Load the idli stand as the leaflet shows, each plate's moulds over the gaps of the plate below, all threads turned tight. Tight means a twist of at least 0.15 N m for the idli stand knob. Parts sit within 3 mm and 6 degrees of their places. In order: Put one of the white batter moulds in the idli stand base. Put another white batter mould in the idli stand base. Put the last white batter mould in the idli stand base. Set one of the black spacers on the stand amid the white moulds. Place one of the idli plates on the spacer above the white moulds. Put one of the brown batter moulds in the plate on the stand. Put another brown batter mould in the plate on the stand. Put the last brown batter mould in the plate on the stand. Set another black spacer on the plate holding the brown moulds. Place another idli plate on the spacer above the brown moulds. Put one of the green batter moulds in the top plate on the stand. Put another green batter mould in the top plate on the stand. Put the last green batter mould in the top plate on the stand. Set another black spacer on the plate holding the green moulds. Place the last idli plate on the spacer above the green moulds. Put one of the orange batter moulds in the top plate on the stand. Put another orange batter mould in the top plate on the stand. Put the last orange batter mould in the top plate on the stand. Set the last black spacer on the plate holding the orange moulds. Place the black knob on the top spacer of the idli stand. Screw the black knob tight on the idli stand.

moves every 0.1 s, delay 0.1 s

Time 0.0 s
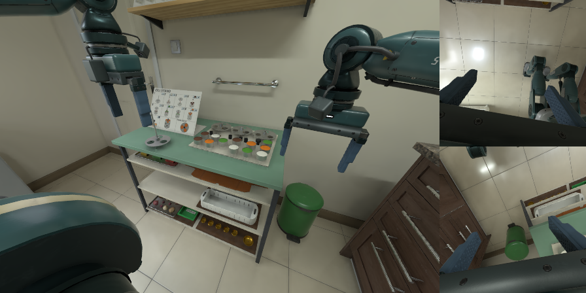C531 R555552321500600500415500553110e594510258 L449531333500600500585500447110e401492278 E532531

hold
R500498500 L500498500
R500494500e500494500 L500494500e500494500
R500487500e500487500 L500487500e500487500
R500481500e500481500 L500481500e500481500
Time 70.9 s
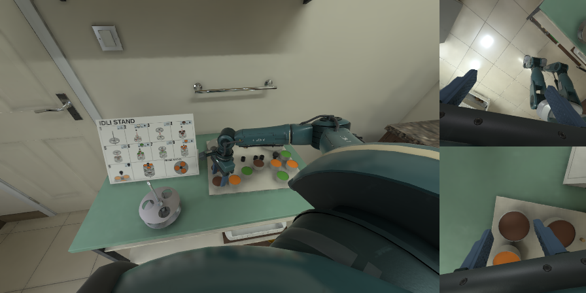C542 R500636349485599492451500587065e578561333 L384527224500600500583500556110e415488157 E466541

R499519500
R500513500
R501507500
hold
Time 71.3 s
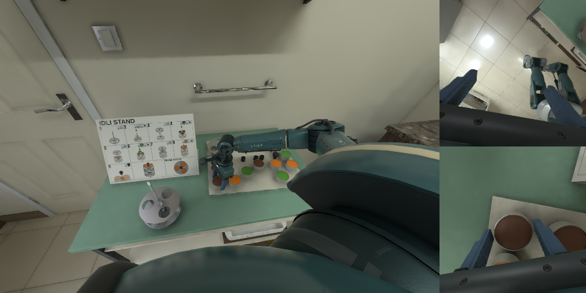C542 R500643349485599491451500587065e576564333 L384527224500600500583500556110e415488157 E466541

hold
R499499500500500500460
R499499500500500500460
R500500500500500500460
R500500500500500500460
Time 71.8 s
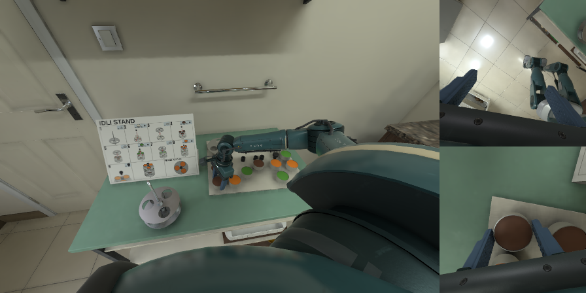C542 R500644349485599491451500587056e576565333 L384527224500600500583500556110e415488157 E466541

R500500500500500500490
R500500500500500500490
R500500500500500500490
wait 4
R500492500
R500482500
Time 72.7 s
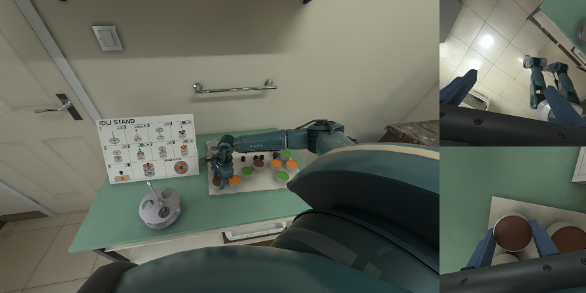C542 R500643349485599491451500587054e576565333 L384527224500600500583500556110e415488157 E466541

R498469500
R493462497500499500500
R477467491500498500500
R461478485500496500500
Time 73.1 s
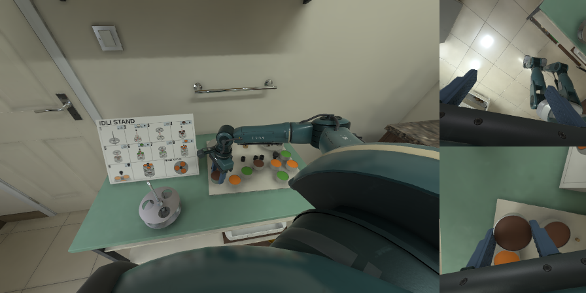C542 R498630348485599492450500587054e578561334 L384527224500600500583500556110e415488157 E466541

R451487481500495500500
R449489481500495500500e454504512
R450490480500495500500
R449489480500495500500
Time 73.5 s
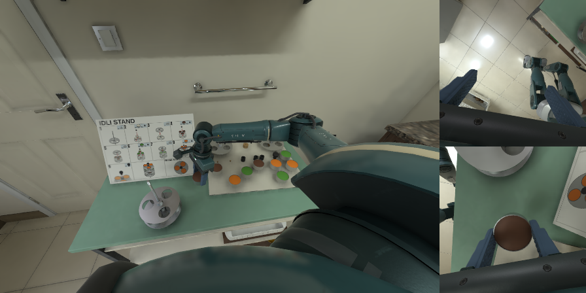C542 R478625341486599491445500583054e563562338 L384527224500600500583500556110e415488157 E466541

R449490480500495500500
R450491481500495500500
R454498483500496501500
R462506486500497501500
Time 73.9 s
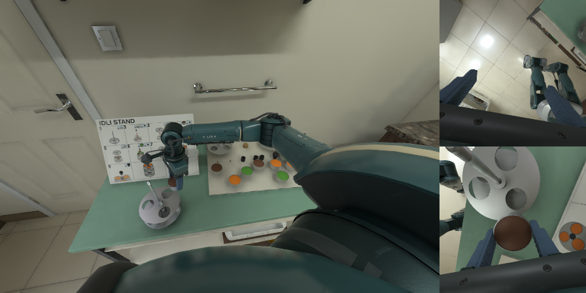C542 R459621333487599489439501580054e542563340 L384527224500600500583500556110e415488157 E466541

R476514491500498501500
R491516496
R499512500
hold
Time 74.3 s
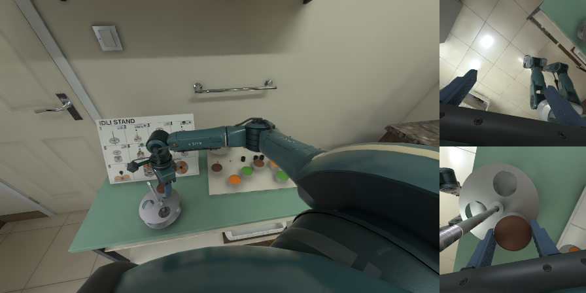C542 R449626330487598489437500578054e531566338 L384527224500600500583500556110e415488157 E466541

hold
hold
R500501500
R500503500
R499505500
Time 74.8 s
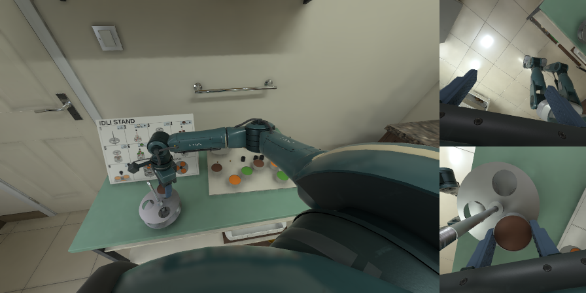C542 R449627330486598489437500578054e531567337 L384527224500600500583500556110e415488157 E466541

R499505500
R500506500
R500506500
R500506500
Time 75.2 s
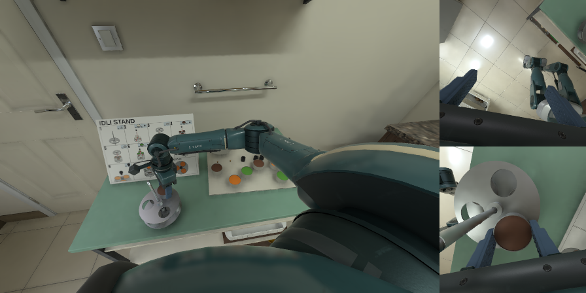C542 R448629330486598489437500578054e531568337 L384527224500600500583500556110e415488157 E466541

R500505500
R501504500
hold
hold
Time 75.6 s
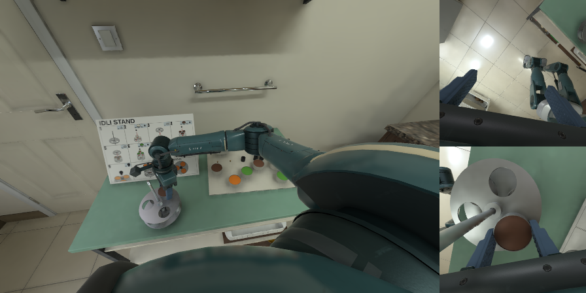C542 R448631330486598489437500578054e531569337 L384527224500600500583500556110e415488157 E466541

hold
R500500500500500499511
hold
hold
hold
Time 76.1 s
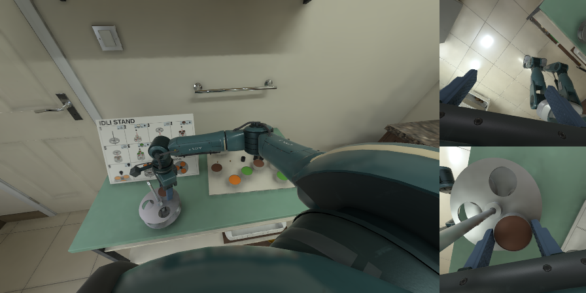C542 R449631330487599489437500578063e530569337 L384527224500600500583500556110e415488157 E466541

R500496500
R500487501
R507480504501500500500
R520477509502500498500
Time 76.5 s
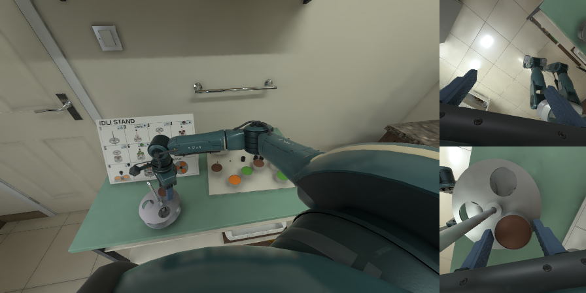C542 R449630330487599489437500578065e530568337 L384527224500600500583500556110e415488157 E466541

R536484517504500495500
R550496524505500493500
R558507529506500492503
R558510534507500492500
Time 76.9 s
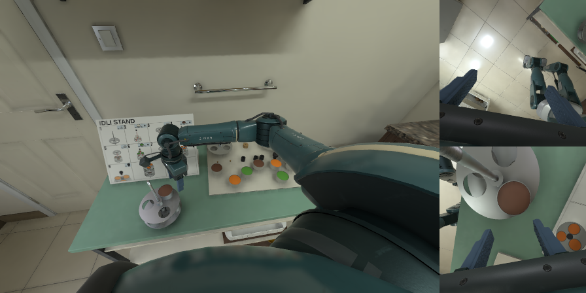C542 R462623336493600494437500578065e541563340 L384527224500600500583500556110e415488157 E466541

R554511539507500492500
R549510545506500491500
R545511549506500491500
R539511550506500492500
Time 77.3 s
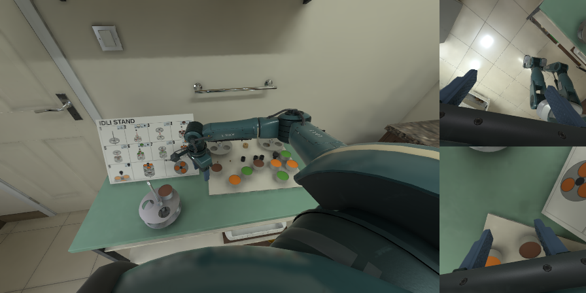C542 R485627352504600504437500578068e556560340 L384527224500600500583500556110e415488157 E466541

R531512541505500494500
R519513526504500496500
R508511511
R502506504
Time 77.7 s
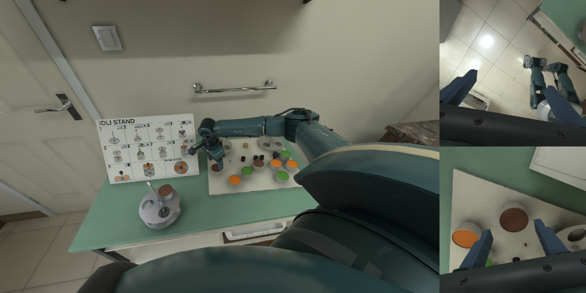C542 R498632369513599510437500578068e560560340 L384527224500600500583500556110e415488157 E466541

hold
hold
hold
R500504500
R501509500
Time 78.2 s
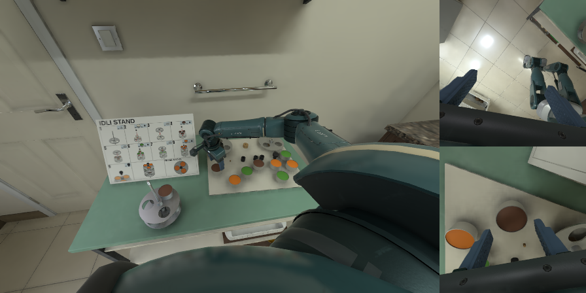C542 R499634370514598511437500578068e560560340 L384527224500600500583500556110e415488157 E466541

R501517499
R500521499
R500520500
R501513501
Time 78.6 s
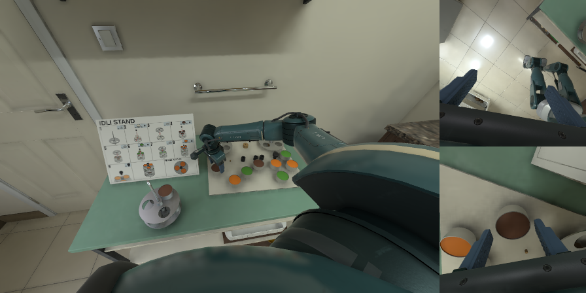C542 R499640369514598511437500578068e559563339 L384527224500600500583500556110e415488157 E466541

R500507500
hold
hold
R500499500500500500460
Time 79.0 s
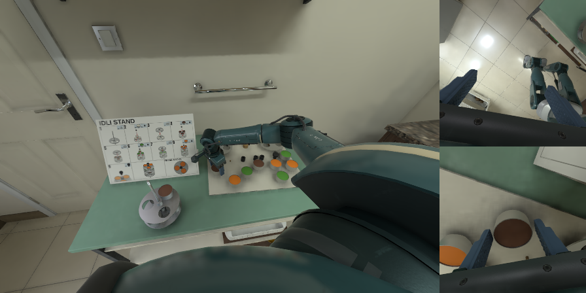C542 R499644370514598511437500578068e558564339 L384527224500600500583500556110e415488157 E466541

R500499500500500500460
R500500500500500500460
R500500500500500500460
R500500500500500500490
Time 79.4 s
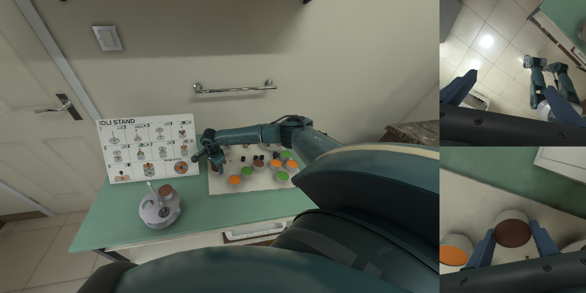C542 R499643370514598511437500578054e558564339 L384527224500600500583500556110e415488157 E466541

R500500500500500500490
R500500500500500500490
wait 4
R500493500
R500484500
R499471499
R498463495500498500500
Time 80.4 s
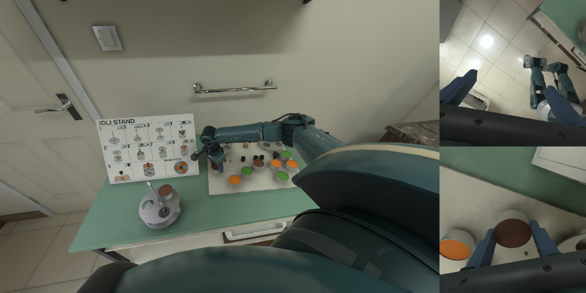C542 R499639370514598511437500578054e559563339 L384527224500600500583500556110e415488157 E466541

R492464484500494500500
R485469472500490500500
R480474463500488499500e493489504
R478477459499487499500
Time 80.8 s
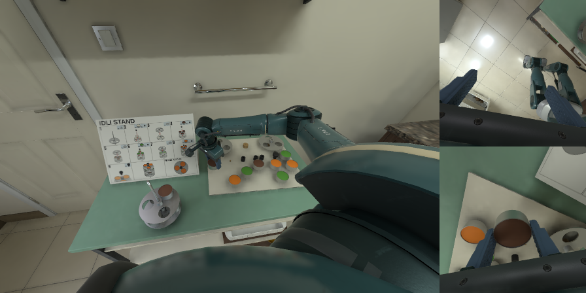C542 R495625362512598513429499571054e561558340 L384527224500600500583500556110e415488157 E466541

R477479457499486500500
R477480458499486500500
R477480458500486500500
R475481458500485500500
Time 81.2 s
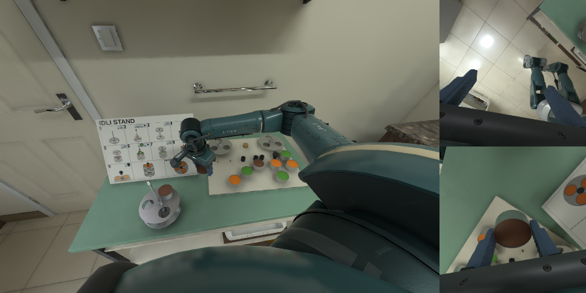C542 R485616344510598515417500555054e555555342 L384527224500600500583500556110e415488157 E466541

R472486459500485500500
R469491461500485500500
R466500463500485500500
R463506465499485500500
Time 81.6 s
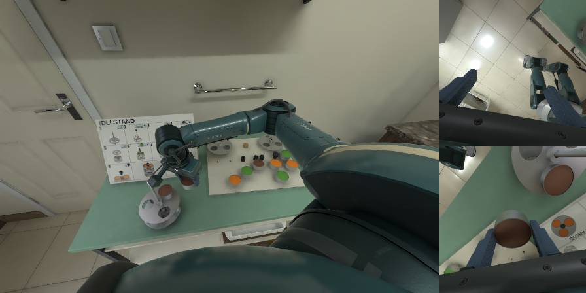C542 R473611327506598517407500536054e543554342 L384527224500600500583500556110e415488157 E466541

R460513468499485500500
R461518472500486500500
R467524478500489500500
R475527484500492501500
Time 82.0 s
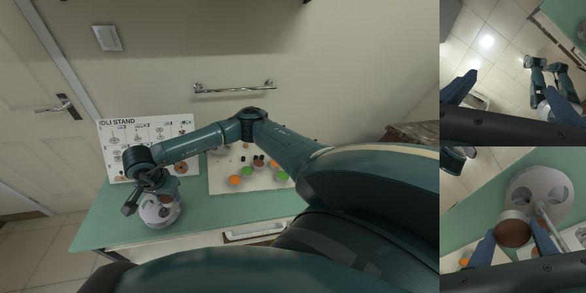C542 R457617314504598517401501516054e524557339 L384527224500600500583500556110e415488157 E466541

R486525491500495501500
R495520497
R499511500
hold
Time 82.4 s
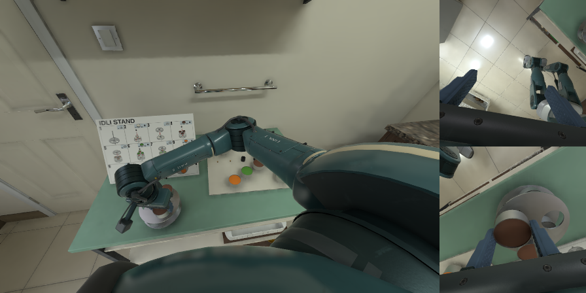C542 R452626311502598518400500510054e517562335 L384527224500600500583500556110e415488157 E466541

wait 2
R500500501
R499501503
R499503504
R499505503
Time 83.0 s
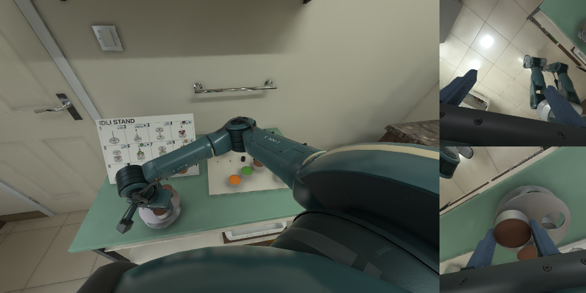C542 R452627311502598518400500510054e517563335 L384527224500600500583500556110e415488157 E466541

R500506501
R500506500
R500506499
R500505500
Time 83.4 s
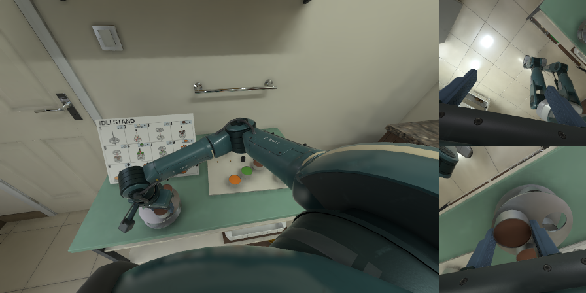C542 R451629312502598518400500510054e518564334 L384527224500600500583500556110e415488157 E466541

R500503500
hold
hold
hold
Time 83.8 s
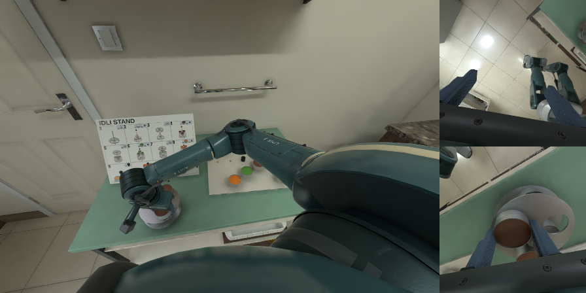C542 R451631312502598518400500510054e518564334 L384527224500600500583500556110e415488157 E466541

R500499499
R500499498
hold
R499501499
hold
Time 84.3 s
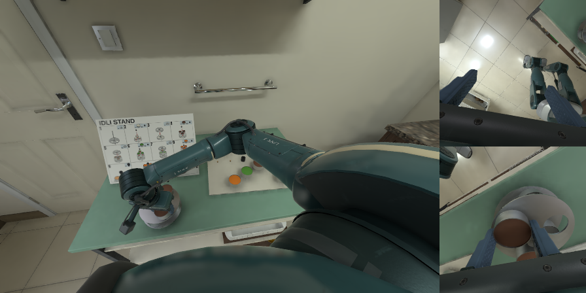C542 R451630312502598518401500510054e517564334 L384527224500600500583500556110e415488157 E466541

hold
hold
R501500500500500500511
hold
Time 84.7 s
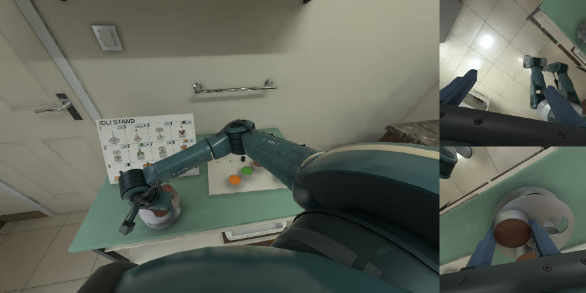C542 R451631312502598518400500510054e517565334 L384527224500600500583500556110e415488157 E466541

R500500500
hold
R500495500
R501487499
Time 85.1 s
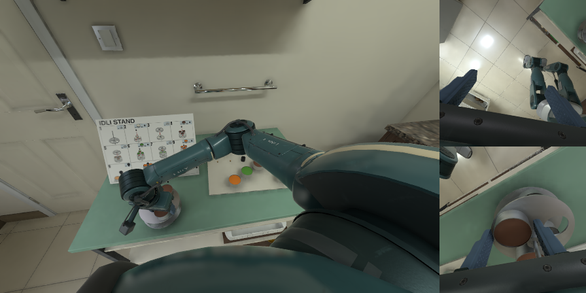C542 R451631312502598518400500510065e517565334 L384527224500600500583500556110e415488157 E466541

R503477499500501500500
R508467498500503500500
R522473502500509500500
R542492507500519500500
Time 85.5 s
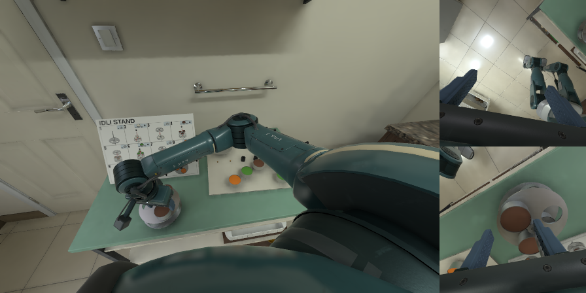C542 R454620311502598518401500513065e518560336 L384527224500600500583500556110e415488157 E466541

R555507514500526500500
R556511520500528500500
R551509526499528499500
R547506531499528499500
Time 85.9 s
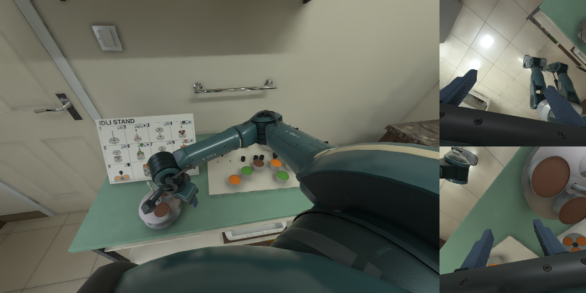C542 R475622317508598516412499547065e536561340 L384527224500600500583500556110e415488157 E466541

R546505534500528499500
R545505534500528500500
R545505534500528500500
R545504534500528500500
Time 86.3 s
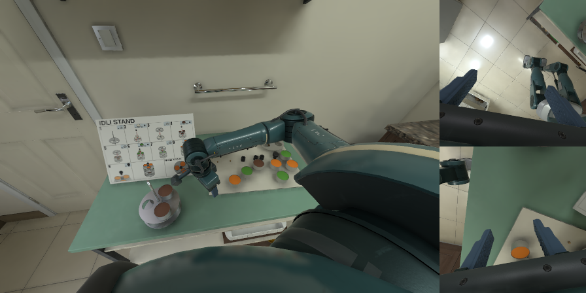C542 R494624331513599511438500578065e557560340 L384527224500600500583500556110e415488157 E466541

R544504534500528500500
R545505534500528499500
R545505534500528499500
R544504533500527500500
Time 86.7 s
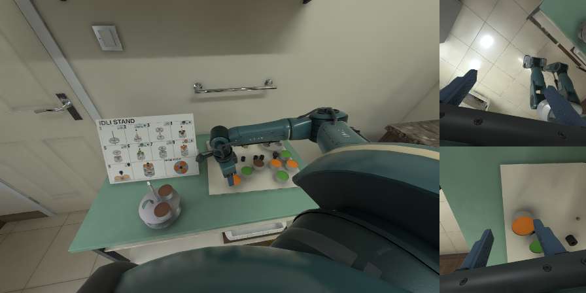C542 R513626346517598504474500597065e575557336 L384527224500600500583500556110e415488157 E466541

R544504534501528500500
R544505534501528500500
R544505535500528500500
R544504533500527500500
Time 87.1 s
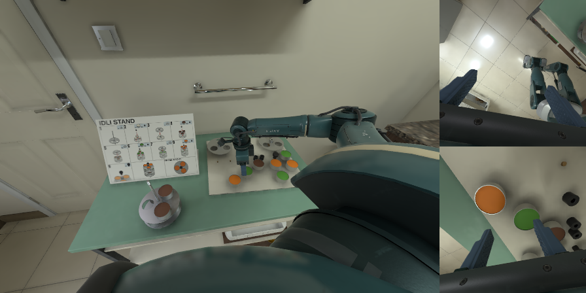C542 R532628360517598498515500599065e587554331 L384527224500600500583500556110e415488157 E466541

R543505533500527500500
R541506532500526500500
R533509526500521500500
R521511517501513500500
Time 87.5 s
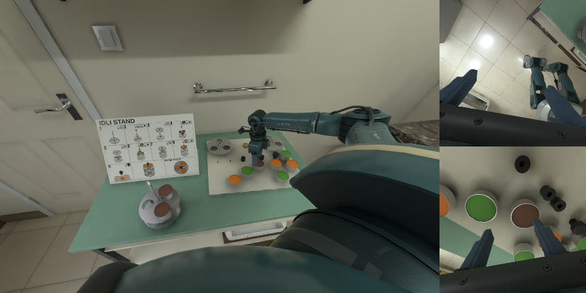C542 R549630373515598491551500586065e591552328 L384527224500600500583500556110e415488157 E466541

R510510508501507499500
R503506503
hold
hold
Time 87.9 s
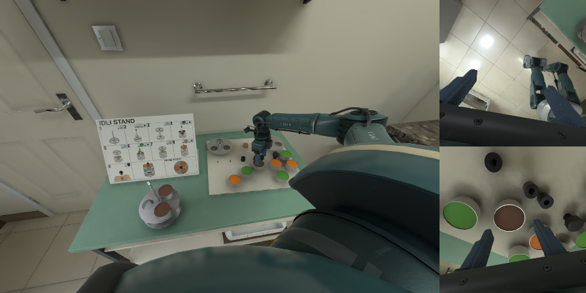C542 R553633376515598490559500581065e591554328 L384527224500600500583500556110e415488157 E466541

hold
R499504499
R498509498e498500501
R498517498e495502503
R498521499
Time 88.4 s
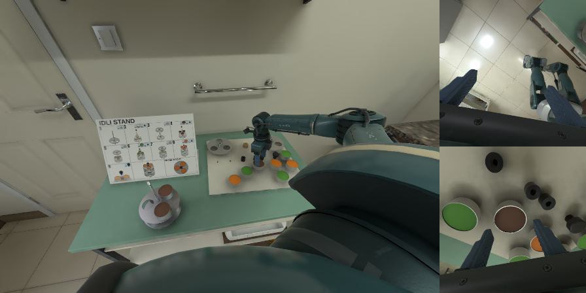C542 R553635376515598490559499581065e590554328 L384527224500600500583500556110e415488157 E466541

R499519499
R500513500
R501506500
R500502500
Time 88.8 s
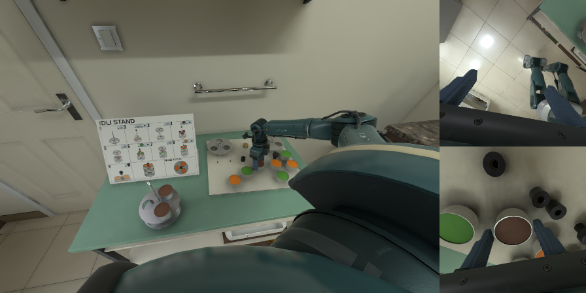C542 R552642376515598490558499581065e588556329 L384527224500600500583500556110e415488157 E466541

hold
R500500500500500501460
R500500500500500501460
R500500500500500500460
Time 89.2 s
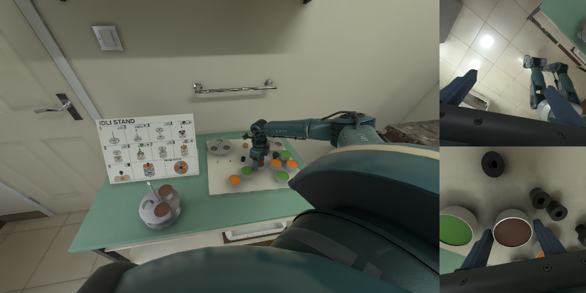C542 R553643376514598490558500581064e588556329 L384527224500600500583500556110e415488157 E466541

R500500500500500500460
R500500500500500500490
R500500500500500500490
R500500500500500500490
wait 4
R500492500
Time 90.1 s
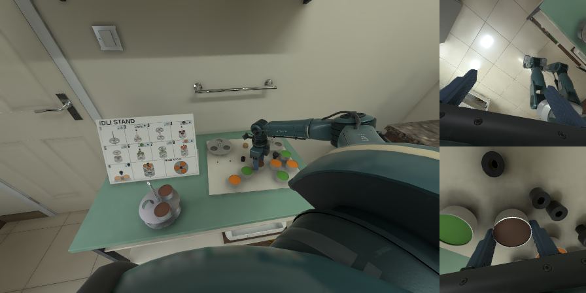C542 R553643376514599490558500581054e588556329 L384527224500600500583500556110e415488157 E466541

R500483500
R498469500
R492462498500499500500
R476468495500496500500
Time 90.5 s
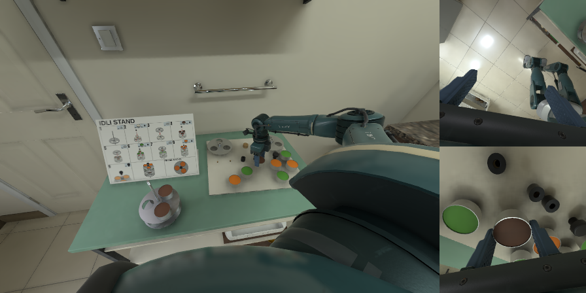C542 R552634376514599491558500581054e590554328 L384527224500600500583500556110e415488157 E466541

R460481492499494499500
R450489491499493499500
R447492490500492500500
R448493489500492500500
